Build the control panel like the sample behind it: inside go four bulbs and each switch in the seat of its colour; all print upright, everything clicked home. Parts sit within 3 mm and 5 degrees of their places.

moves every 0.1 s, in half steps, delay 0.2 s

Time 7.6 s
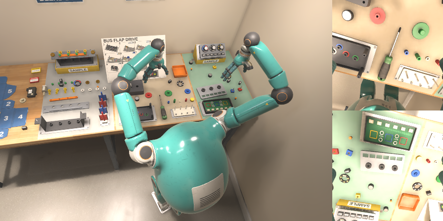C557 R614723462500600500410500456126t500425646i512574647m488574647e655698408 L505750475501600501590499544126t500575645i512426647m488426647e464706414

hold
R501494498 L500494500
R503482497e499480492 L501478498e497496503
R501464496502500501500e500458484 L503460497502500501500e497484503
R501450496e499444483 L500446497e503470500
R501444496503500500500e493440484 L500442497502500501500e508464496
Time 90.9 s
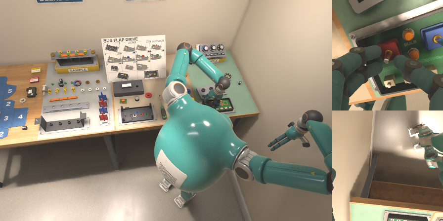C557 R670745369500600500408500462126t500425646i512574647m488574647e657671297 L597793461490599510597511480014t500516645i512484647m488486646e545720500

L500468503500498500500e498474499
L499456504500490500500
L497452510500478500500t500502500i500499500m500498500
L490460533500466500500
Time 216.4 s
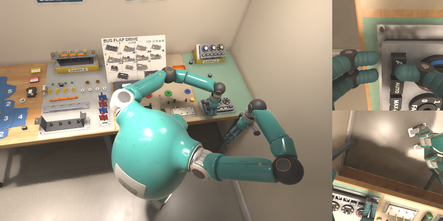C557 R613745380500600500417500444126t500425646i512574647m488574647e614670307 L596795447502600502485499599017t500516623i512483630m488483630e522731460

L501500490496502502500t500507513
L488480498496496502500
L469464515497484500500t500506509
L442458535498472499500t500506504i500499500m500499500
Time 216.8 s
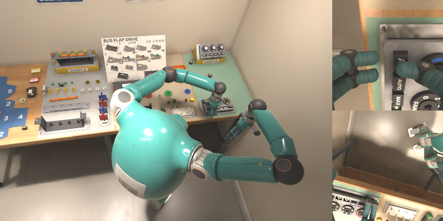C557 R613746380500600500417499444126t500425646i512574647m488574647e615671307 L596793446501600501485499599019t500519631i512483630m488483630e523730460

L418468544498466499500t500499496
L403484549499464502500t500497493
L402492551499466502500t500496493i500499500
L403494549499466502500
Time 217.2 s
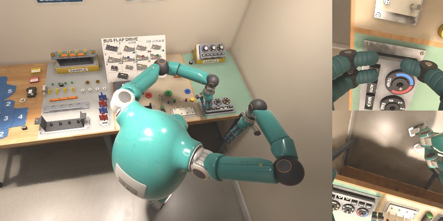C557 R613745380500600500417500444126t500425646i512574647m488574647e615671306 L582786453502600501465500594024t500523635i512482630m488482630e511726470

L400496547499464502500
L400496547499466502500
L400498547499466502500
L400498544499466502500
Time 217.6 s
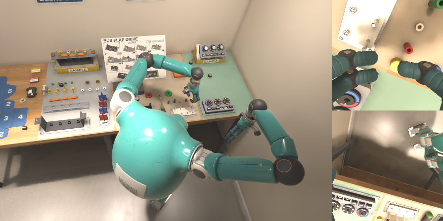C557 R613745380500600500417500444126t500425646i512574647m488574647e615671306 L560784464502600501442501581021t500520629i512481630m488482630e490725481

L400500541499466502500
L399500543499464502500
L398500540499464502500
L397500538499466502500
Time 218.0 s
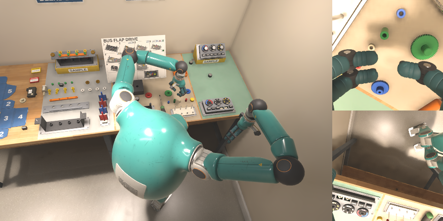C557 R613745380500600500417500444126t500425646i512574647m488574647e615671307 L539783473502600500423501564021t500520629i512481630m488482630e467723485

L398500537500466500500
L397500536500466500500
L395500534499466502500
L396502533499466502500
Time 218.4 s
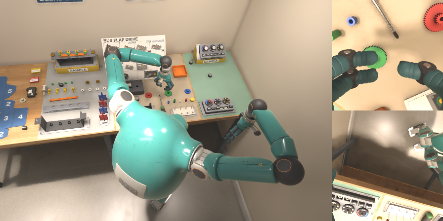C557 R613745380500600500417500444126t500425646i512574647m488574647e615671307 L516783482502600501409501541021t500520629i512481630m488482630e443720482

L396502530499464502500
L395502529500464500500
L394502526500466500500
L394502523500466500500
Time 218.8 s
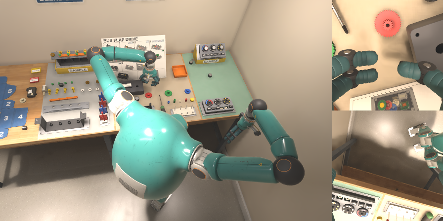C557 R613745380500600500417500444126t500425646i512574647m488574647e615671307 L493783489501600500401501515021t500520629i512481630m488482630e423713472

L394502523499466502500
L391504520499466502500
L392504516500466500500
L391504515502464501500
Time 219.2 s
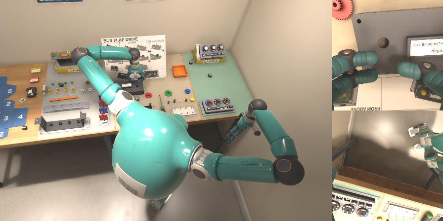C557 R613745380500600500417500444126t500425646i512574647m488574647e615671307 L470784494501600500401501490021t500520629i512481630m488482630e409704459

L390504512500464500500
L391504508500466500500e482472453
L391504505499466502500
L392504503500466500500
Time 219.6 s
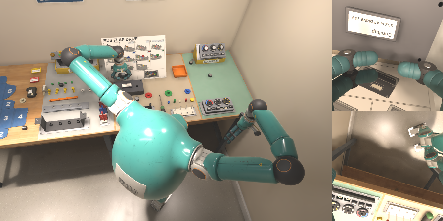C557 R613745380500600500417500444126t500425646i512574647m488574647e615671307 L446784497502600501407502464021t500520629i512481630m488482630e402694446

L391506499500466500500
L390506496500464500500
L392508495500464500500
L390508491500466503500
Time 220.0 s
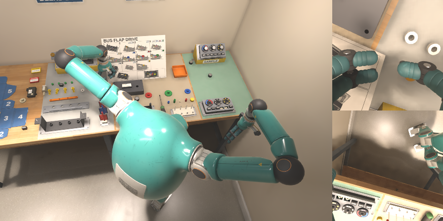C557 R613745380500600500417500444126t500425646i512574647m488574647e614670307 L422785497502600501419502441021t500520629i512481630m488482630e400689437

L393508488500466503500
L393508488500466500500e492504488
L391510486500466500500
L391510486500466500500
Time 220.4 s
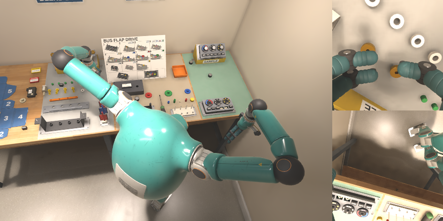C557 R613745380500600500417500444126t500425646i512574647m488574647e614671307 L398787495501600501437502422021t500520629i512481630m488482630e399686433

L393512488500464500500
L393512490502466501500
L391512492500466503500
L398512497499464502500
